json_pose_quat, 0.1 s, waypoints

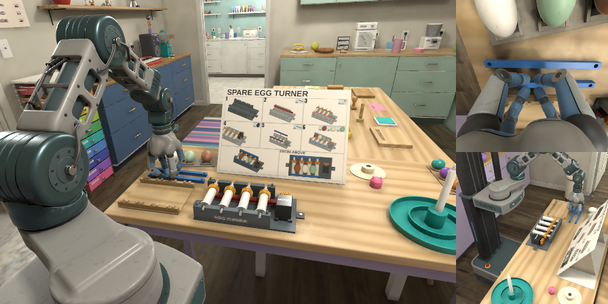R 556 188 17, 0 0 -100, -67 -74 0, 17, tips 0 -18 156, 18 0 156, 0 18 156, -18 0 157. Base. Camera -148 -249 493, 85 27 -44, 28 -96 -4
{"arm": {"position": [0.556, 0.188, 0.017], "rotation": [0.001, 0.932, -0.362, 0.000], "gripper": 0.017, "thumb": [0.000, -0.018, 0.156], "index": [0.018, 0.000, 0.156], "middle": [0.000, 0.018, 0.156], "ring": [-0.018, 0.000, 0.157]}, "base": [0.000, 0.000, 0.000]}

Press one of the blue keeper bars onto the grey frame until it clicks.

{"arm": {"position": [0.556, 0.188, 0.024], "gripper": 0.002, "thumb": [0.000, -0.005, 0.149], "index": [-0.004, 0.000, 0.144], "middle": [0.000, -0.004, 0.144], "ring": [0.005, 0.000, 0.144]}}
